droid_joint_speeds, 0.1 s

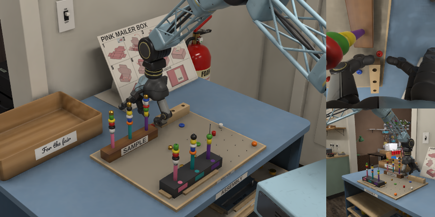R joints -5 60 6 74 -7 43 -6, 880 118 42, 5 2 -100, 95 31 5, 30, tips 0 -27 158, 30 122 159, 0 25 160, -30 124 157. Torso joints 617. Camera -453 796 919, 77 -42 -49, -47 -88 1

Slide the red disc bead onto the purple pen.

[0.00, -0.01, 0.00, 0.01, 0.00, 0.00, 0.00, 0.80, 0.000, 0.000, 0.000, 0.000, 0.000, 0.000, 0.000, 0.000, 0.000, 0.000, 0.000, 0.000, -0.001]
